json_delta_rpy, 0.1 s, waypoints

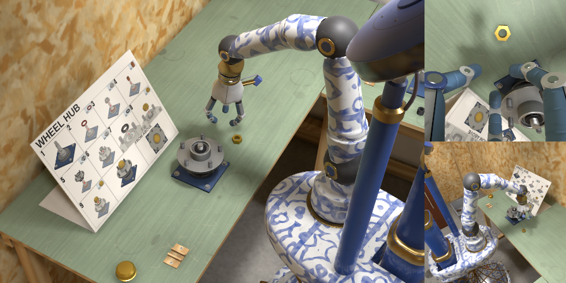R 451 0 961, 8 1 -100, -55 84 -4, 41, tips 0 -29 147, 25 15 147, -25 14 146. Base. Camera -353 988 2203, 45 -52 -73, -76 -65 0

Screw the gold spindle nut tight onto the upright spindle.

{"arm": {"position": {"x": -21.7, "y": -36.6, "z": -51.5}, "rotation": {"roll": -0.3, "pitch": 4.1, "yaw": -1.5}, "index": {"index_x": -0.5, "index_y": -0.1, "index_z": 0.0}, "middle": {"middle_x": 0.1, "middle_y": -0.2, "middle_z": -0.1}}, "base": {"forward": 0.6, "left": 0.4, "turn_left": 0.0}}
